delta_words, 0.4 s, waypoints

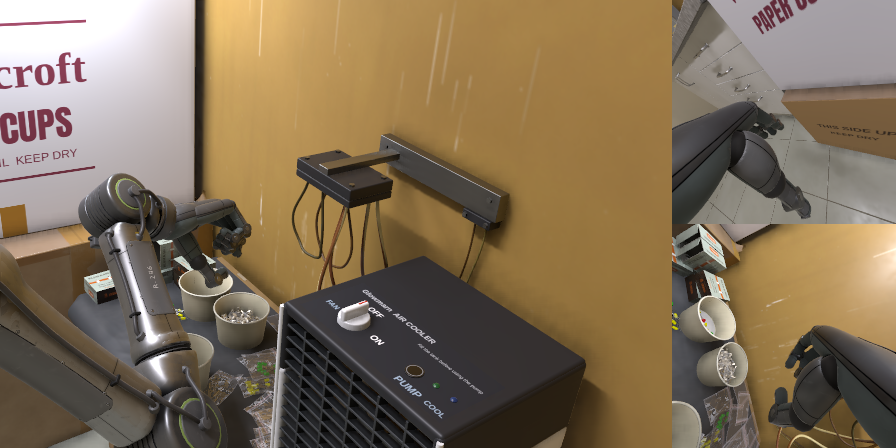R -105 630 1031, 63 78 1, 29 -25 93, 21, tips 20 29 128, 20 83 129, 8 52 88, -12 48 78, -26 46 71. L -1049 623 1097, 0 100 0, -13 0 -99, 114, tips 18 13 147, 25 -124 148, 5 -125 149, -15 -125 145, -33 -123 122. Camera 807, 4 46 89, 100 -9 0

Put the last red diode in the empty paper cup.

done
